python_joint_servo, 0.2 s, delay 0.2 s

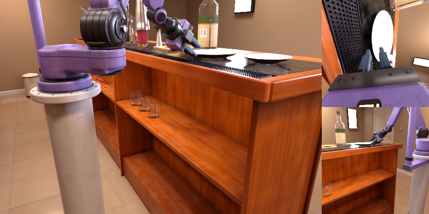R joints 53 -91 20 134 35 -35 73, 466 101 1038, 82 21 -54, 52 13 84, 24. Camera -70 -632 1126, 45 83 -32, 88 -48 -2
arm.servo_j([0.927, -1.585, 0.348, 2.347, 0.611, -0.609, 1.279])
arm.gripper.move(0.024)

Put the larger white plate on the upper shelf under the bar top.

arm.servo_j([0.933, -1.593, 0.379, 2.356, 0.584, -0.642, 1.315])
